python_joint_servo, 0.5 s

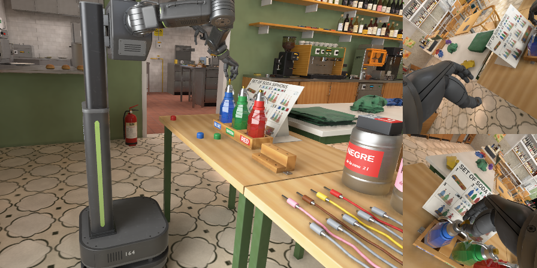R joints 102 37 -114 113 51 -65 89, 541 -104 1024, 3 0 -100, 100 0 3, 6, tips 13 28 104, 20 45 105, 5 47 105, -8 36 47, -18 35 43. L joints 123 66 -109 99 101 -63 6, 543 300 1204, 0 -1 -100, -90 44 0, 44, tips 13 -11 104, 20 -68 106, 6 -67 105, -9 -34 56, -18 -33 50. Torso joints 791. Base. Camera -160 -1330 1123, 40 88 -28, 92 -40 5
right.servo_j([1.779, 0.644, -1.992, 1.964, 0.889, -1.128, 1.562])
right.gripper.move(0.006)
right.move_thumb(0.013, 0.028, 0.104)
right.move_index(0.020, 0.045, 0.105)
right.move_middle(0.005, 0.047, 0.105)
right.move_ring(-0.008, 0.036, 0.047)
right.move_little(-0.018, 0.035, 0.043)
left.servo_j([2.154, 1.155, -1.902, 1.720, 1.770, -1.093, 0.101])
left.gripper.move(0.044)
left.move_thumb(0.013, -0.011, 0.104)
left.move_index(0.020, -0.068, 0.106)
left.move_middle(0.006, -0.067, 0.105)
left.move_ring(-0.009, -0.034, 0.056)
left.move_little(-0.018, -0.033, 0.050)
torso.move(0.791)
base.move(0.000, 0.000, 0.000)

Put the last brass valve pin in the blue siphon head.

right.servo_j([1.747, 0.639, -1.999, 1.952, 0.852, -1.117, 1.578])
right.gripper.move(0.000)
right.move_thumb(0.014, 0.041, 0.099)
right.move_index(0.018, 0.038, 0.103)
right.move_middle(0.005, 0.040, 0.102)
right.move_little(-0.018, 0.035, 0.042)
left.move_thumb(0.013, -0.010, 0.104)
left.move_middle(0.005, -0.068, 0.105)
left.move_ring(-0.009, -0.034, 0.055)
left.move_little(-0.018, -0.033, 0.049)
